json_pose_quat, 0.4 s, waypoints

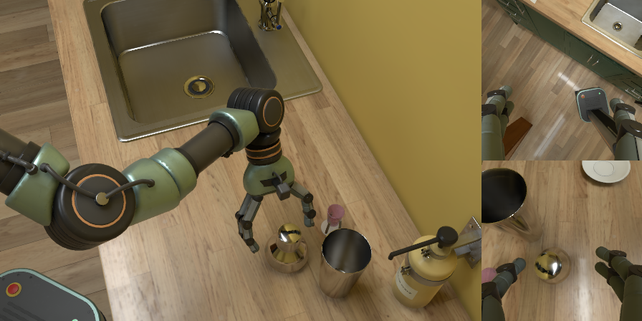R 316 -680 115, -33 -38 -86, -76 65 1, 95, tips 0 -58 146, 12 54 147, -12 54 147. L 333 324 526, 32 -1 -95, -23 -97 -7, 126, tips 0 75 145, 12 -74 147, -12 -74 147. Camera -120 -820 966, 52 26 -81, 44 -90 0
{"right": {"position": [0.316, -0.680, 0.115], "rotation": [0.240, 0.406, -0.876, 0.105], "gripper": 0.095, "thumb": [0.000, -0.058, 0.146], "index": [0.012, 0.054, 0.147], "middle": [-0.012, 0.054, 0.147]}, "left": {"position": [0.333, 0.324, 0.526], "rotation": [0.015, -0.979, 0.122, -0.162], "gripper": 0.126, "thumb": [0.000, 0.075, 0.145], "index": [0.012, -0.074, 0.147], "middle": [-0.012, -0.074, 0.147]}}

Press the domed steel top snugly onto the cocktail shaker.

{"right": {"position": [0.317, -0.682, 0.077], "rotation": [0.240, 0.406, -0.875, 0.109], "gripper": 0.072, "thumb": [0.000, -0.047, 0.146], "index": [0.012, 0.042, 0.147], "middle": [-0.012, 0.042, 0.147]}, "left": {"position": [0.332, 0.325, 0.526], "rotation": [0.015, -0.979, 0.122, -0.163]}}
